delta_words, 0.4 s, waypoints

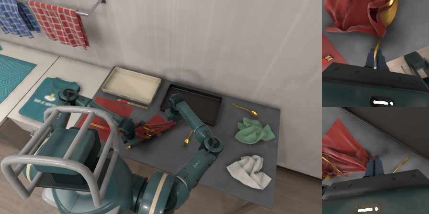R 55 1074 615, -1 100 -1, 94 1 34, 3. L -182 1088 484, 2 100 1, 48 0 -88, 8. Base. Camera 1122, -2 83 56, 100 3 0

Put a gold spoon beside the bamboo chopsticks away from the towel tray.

R right 9 up 1 away 3 tipright 1 close 3 L left 7 down 2 near 4 tipnear 1 tipleft 1 close 4 B499500500
